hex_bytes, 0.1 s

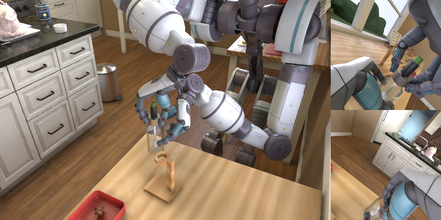R -46 498 713, 0 100 -1, -93 0 37, 31, tips 22 31 153, 30 81 154, 6 85 154. L -35 574 719, -79 46 -40, -47 -4 88, 32, tips 20 -21 153, 22 -93 155, 9 -56 79. Base. Camera 636, -1 54 84, 100 1 0

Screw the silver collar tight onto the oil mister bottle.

8047FD7FB8028068F0DCB800800800800800800800800800800800800800800800DA4800800800800800800800800800800800800
